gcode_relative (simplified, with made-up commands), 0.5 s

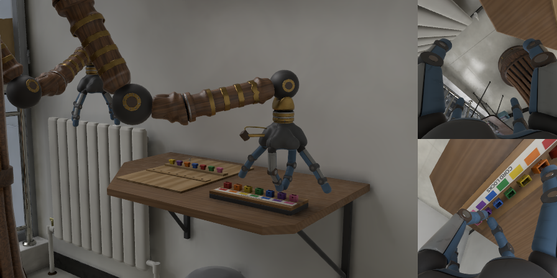R 370 -787 66, 0 0 -100, 98 -18 0, 4, tips 0 -12 179, 136 0 165, 0 12 179, -137 0 165. L 592 85 175, 0 0 -100, 0 -100 0, 195, tips 0 110 179, 110 0 179, 0 -110 179, -110 0 179. Camera -939 -1261 432, 87 47 -17, 48 -88 0

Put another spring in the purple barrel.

T1 G91 G1 X-0.2 Y-0.5 Z-6.8 A0.0 B0.0 C0.0 S0.0
T1 M100 (middle) 0.5 1.6 1.3
T2 G91 G1 X0.0 Y0.1 Z0.0
